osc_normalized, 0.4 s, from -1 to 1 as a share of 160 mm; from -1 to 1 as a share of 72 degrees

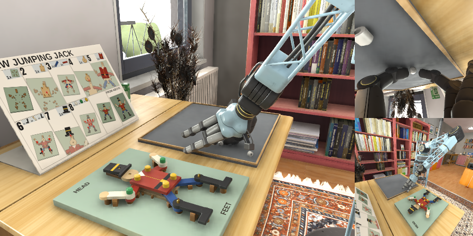R 570 -192 18, 13 -59 -79, 99 4 13, 21, tips 0 -23 158, 30 125 157, 0 21 160, -30 117 164. Base. Camera 931 579 421, -25 -90 -35, -96 28 -1

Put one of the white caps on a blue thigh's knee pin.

[0.000, 0.000, 0.000, 0.000, 0.000, 0.000, 0.88, 0.000, 0.034, -0.001, 0.000, 0.000, 0.000, 0.000, -0.044, 0.001, 0.000, 0.011, -0.008, 0.000, 0.000, 0.000]
